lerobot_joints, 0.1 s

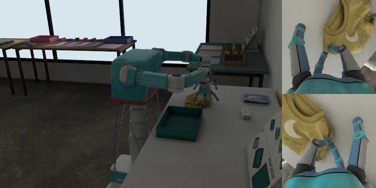R joints 87 34 -75 89 -90 68 -23, 489 -4 56, 7 31 -95, 11 -95 -30, 0, tips 0 -6 123, 76 0 122, 0 7 125, -76 0 122. L joints 59 62 -48 111 -89 72 -30, 462 187 67, 11 -45 -89, 3 -89 45, 0, tips 0 6 122, 75 0 122, 0 -7 125, -83 0 119. Torso joints 351. Base. Camera 699 -1791 781, -33 88 -35, 94 34 -4
{"right_j1.pos": 87.4, "right_j2.pos": 33.6, "right_j3.pos": -75.0, "right_j4.pos": 89.4, "right_j5.pos": -89.6, "right_j6.pos": 68.2, "right_j7.pos": -22.8, "right_grip.pos": 0, "right_thumb_x.pos": 0.0, "right_thumb_y.pos": -6.1, "right_thumb_z.pos": 122.8, "right_index_x.pos": 76.0, "right_index_y.pos": 0.0, "right_index_z.pos": 121.9, "right_middle_x.pos": 0.0, "right_middle_y.pos": 7.5, "right_middle_z.pos": 124.8, "right_ring_x.pos": -76.1, "right_ring_y.pos": 0.0, "right_ring_z.pos": 121.9, "left_j1.pos": 58.7, "left_j2.pos": 62.3, "left_j3.pos": -47.9, "left_j4.pos": 111.3, "left_j5.pos": -89.0, "left_j6.pos": 72.2, "left_j7.pos": -30.3, "left_grip.pos": 0, "left_thumb_x.pos": 0.0, "left_thumb_y.pos": 6.1, "left_thumb_z.pos": 122.4, "left_index_x.pos": 75.0, "left_index_y.pos": 0.0, "left_index_z.pos": 122.0, "left_middle_x.pos": 0.0, "left_middle_y.pos": -7.3, "left_middle_z.pos": 125.4, "left_ring_x.pos": -83.0, "left_ring_y.pos": 0.0, "left_ring_z.pos": 118.9, "t1.pos": 350.6, "forward.pos": 0.0, "left.pos": 0.0, "turn_left.pos": 0.0}

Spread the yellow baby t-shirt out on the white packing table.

{"right_j1.pos": 85.0, "right_j2.pos": 37.8, "right_j3.pos": -72.1, "right_j4.pos": 95.3, "right_j5.pos": -90.0, "right_j6.pos": 63.6, "right_j7.pos": -22.4, "right_grip.pos": 0, "right_thumb_x.pos": 0.0, "right_thumb_y.pos": 16.0, "right_thumb_z.pos": 106.9, "right_index_x.pos": 76.1, "right_index_y.pos": 0.0, "right_index_z.pos": 121.9, "right_middle_x.pos": 0.0, "right_middle_y.pos": -25.9, "right_middle_z.pos": 96.2, "right_ring_x.pos": -75.7, "right_ring_y.pos": 0.0, "right_ring_z.pos": 122.1, "left_j1.pos": 58.8, "left_j2.pos": 63.3, "left_j3.pos": -46.9, "left_j4.pos": 112.2, "left_j5.pos": -89.2, "left_j6.pos": 71.7, "left_j7.pos": -30.9, "left_grip.pos": 0, "left_thumb_x.pos": 0.0, "left_thumb_y.pos": -15.2, "left_thumb_z.pos": 107.0, "left_index_x.pos": 75.1, "left_index_y.pos": 0.0, "left_index_z.pos": 121.9, "left_middle_x.pos": 0.0, "left_middle_y.pos": 27.6, "left_middle_z.pos": 95.5, "left_ring_x.pos": -84.8, "left_ring_y.pos": 0.0, "left_ring_z.pos": 117.3, "t1.pos": 350.7, "forward.pos": 0.0, "left.pos": 0.0, "turn_left.pos": 0.0}
